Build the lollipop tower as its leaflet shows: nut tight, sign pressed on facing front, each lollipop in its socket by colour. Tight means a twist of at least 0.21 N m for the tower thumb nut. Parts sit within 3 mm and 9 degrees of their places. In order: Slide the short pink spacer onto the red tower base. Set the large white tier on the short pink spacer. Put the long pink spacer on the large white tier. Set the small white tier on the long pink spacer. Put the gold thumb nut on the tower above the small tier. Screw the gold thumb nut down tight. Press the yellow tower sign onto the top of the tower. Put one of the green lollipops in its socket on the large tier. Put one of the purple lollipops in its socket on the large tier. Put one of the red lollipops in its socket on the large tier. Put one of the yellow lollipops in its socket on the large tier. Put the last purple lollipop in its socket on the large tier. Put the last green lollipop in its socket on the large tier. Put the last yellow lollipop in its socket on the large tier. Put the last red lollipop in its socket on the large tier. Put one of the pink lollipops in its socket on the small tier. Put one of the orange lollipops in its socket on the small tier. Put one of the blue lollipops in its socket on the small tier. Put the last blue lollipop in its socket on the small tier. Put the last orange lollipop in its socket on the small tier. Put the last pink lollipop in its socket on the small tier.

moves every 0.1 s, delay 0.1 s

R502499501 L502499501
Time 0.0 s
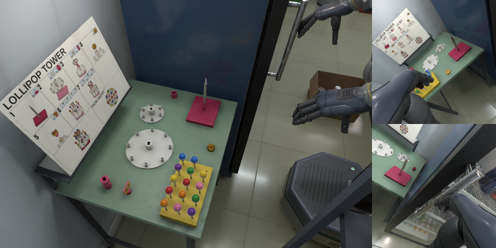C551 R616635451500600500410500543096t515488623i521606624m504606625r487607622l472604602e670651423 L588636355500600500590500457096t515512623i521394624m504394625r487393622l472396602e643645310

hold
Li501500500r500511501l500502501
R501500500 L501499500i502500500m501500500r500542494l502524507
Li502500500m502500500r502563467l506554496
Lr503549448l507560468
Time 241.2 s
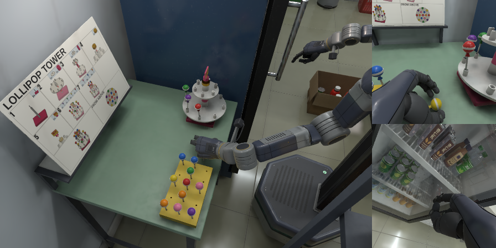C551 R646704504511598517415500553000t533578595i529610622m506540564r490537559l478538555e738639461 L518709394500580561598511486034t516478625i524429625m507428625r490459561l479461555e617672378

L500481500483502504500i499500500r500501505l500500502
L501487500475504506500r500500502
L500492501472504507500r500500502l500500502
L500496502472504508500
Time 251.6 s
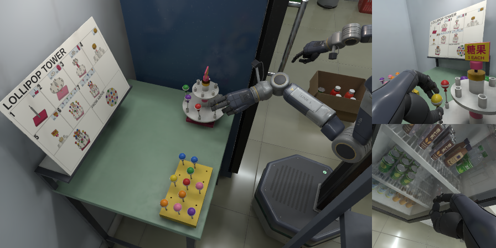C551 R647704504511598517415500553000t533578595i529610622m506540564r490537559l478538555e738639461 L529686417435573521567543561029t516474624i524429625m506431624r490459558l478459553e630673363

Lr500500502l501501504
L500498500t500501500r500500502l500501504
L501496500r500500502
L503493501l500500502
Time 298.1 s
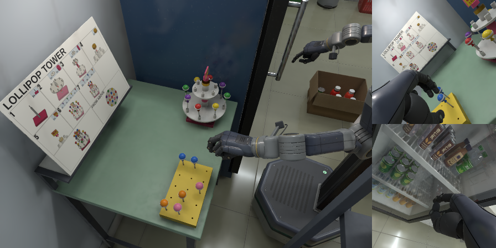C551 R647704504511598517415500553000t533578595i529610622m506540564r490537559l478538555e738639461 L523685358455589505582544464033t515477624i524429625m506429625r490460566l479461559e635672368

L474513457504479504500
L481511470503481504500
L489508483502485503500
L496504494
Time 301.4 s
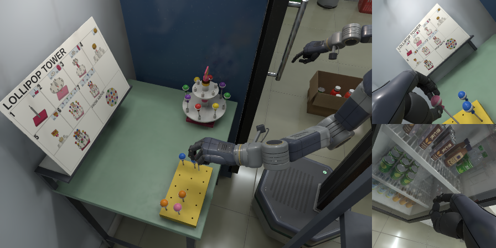C551 R646704504511598517415500553000t533578595i529610622m506540564r490537559l478538555e738639461 L509675360450585513577551463017t515469624i523436625m506437625r490459557l478460552e616672375

L500476551501520501500
L500478552501519501500r499499499l500499499
L499480553501518501500
L499481553501517501500
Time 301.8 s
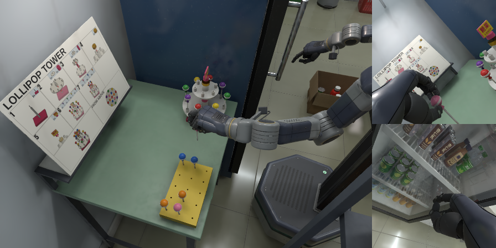C551 R646704504511598517415500553000t533578595i529610622m506540564r490537559l478538555e738639461 L509665384454584528563553443017t515469624i523436625m506437625r490458556l478458551e609670378

L500483554501517500500
L500484554501516500500
L500486555501515501500
L500487554501515501500e484490516
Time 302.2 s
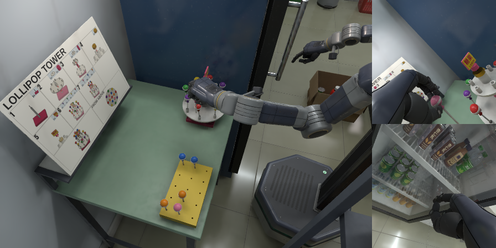C551 R646704504511598517415500553000t533578595i529610622m506540564r490537559l478538555e738639461 L509658409462584539547554430017t515469624i523436625m506437625r490458556l478458551e602667383

L500489554501515501500e484489518
L500491552501514501500
L500496540501512500500
L500499526501509500500
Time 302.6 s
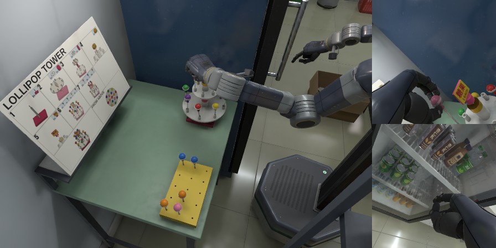C551 R646704504511598517415500553000t533578595i529610622m506540564r490537559l478538555e738639461 L508655431471583547530555422017t515469624i523436625m506437625r490458556l478458551e595662389

L501500512
hold
L501499499501500500500
hold
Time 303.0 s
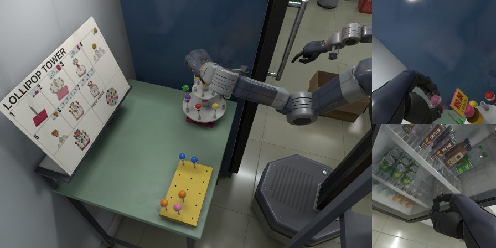C551 R647704504511598517415500553000t533578595i529610622m506540564r490537559l478538555e738639461 L509655435473583549527555421017t515469624i523436625m506437625r490458556l478458551e594662390

hold
L501502498
L503504498
L503504498
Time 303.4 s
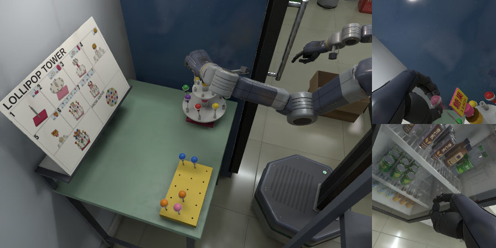C551 R646704504511598517415500553000t533578595i529610622m506540564r490537559l478538555e738639461 L509656435473583549527555421017t515469624i523436625m506437625r490458556l478458551e594662390

L502504498
L501505499
L499505500
L498504502
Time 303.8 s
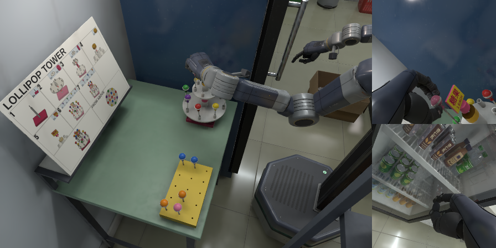C551 R647704504511598517415500553000t533578595i529610622m506540564r490537559l478538555e738639461 L509658435473583549527555421017t515469624i523436625m506437625r490458556l478458551e595663389

L499503501
L501504499
L502505498
L501505499
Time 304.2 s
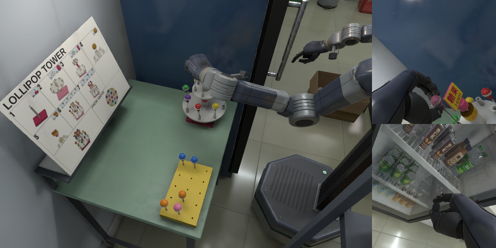C551 R646704504511598517415500553000t533578595i529610622m506540564r490537559l478538555e738639461 L509660435473583549527555421017t515469624i523436625m506437625r490458556l478458551e596663389

L501505499
L501505499
L501505499
hold
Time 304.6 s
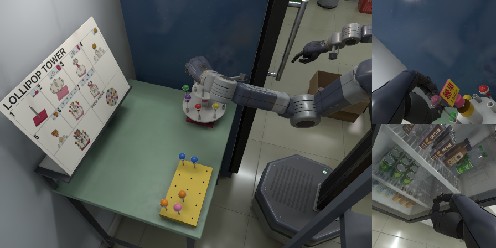C551 R646704504511598517415500553000t533578595i529610622m506540564r490537559l478538555e738639461 L509662435473583549527555421017t515468624i523436625m506437625r490458556l478458551e597664389

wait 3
Lt500488496r500499500
Lt500494499i500503500m500503499
Lt500501500i500499500m500499500r500501500
Lt500502500i500498500m500498500r500501500
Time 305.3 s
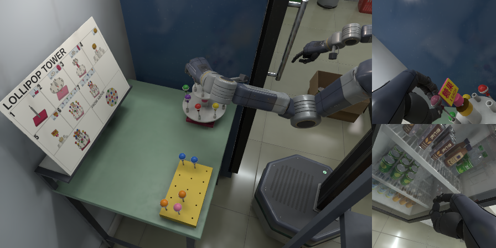C551 R647704504511598517415500553000t533578595i529610622m506540564r490537559l478538555e738639461 L509663435473583549527555421020t515470624i524435625m506435625r490458556l478458551e597664389

Lt500503500i500497500m500497500
Lt500504500i500497500m500497500
Lt500505500i500496500m500495500r500501502l500501502
Lt500505500r500501504l500501503
Ll501502506
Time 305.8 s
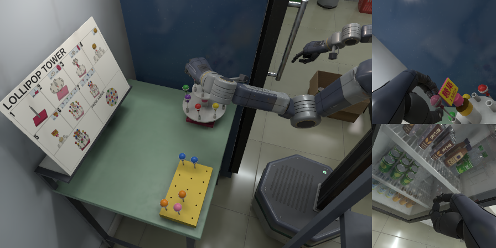C551 R646704504511598517415500553000t533578595i529610622m506540564r490537559l478538555e738639461 L509663435473583549527555421030t514475624i523430625m506430625r490459558l478459553e597664389

Li500499500r500501506l501501504
Lt501501501l500500503
Lr500500504l500500502
L501498499r500500502
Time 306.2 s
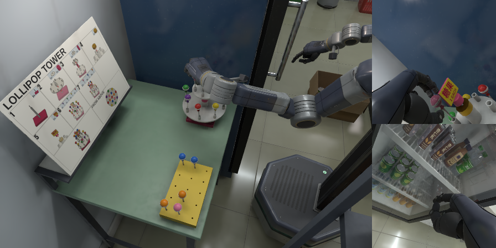C551 R646704504511598517415500553000t533578595i529610622m506540564r490537559l478538555e738639461 L509663435473583549527555421033t515477624i524429625m506429625r490460564l478460557e597664389

L502496498r500500502l501500501
L502494496l501500501
L503490493
L503486491
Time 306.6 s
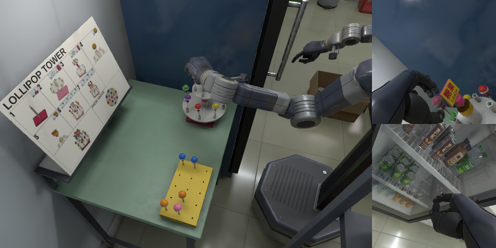C551 R646704504511598517415500553000t533578595i529610622m506540564r490537559l478538555e738639461 L509659433473583549527556421033t515477625i524429625m506429625r490460566l479460559e596663388

L502489485499498500500l500501501
L499495477498495498500
L496502464498493497500
L494507452497491497500
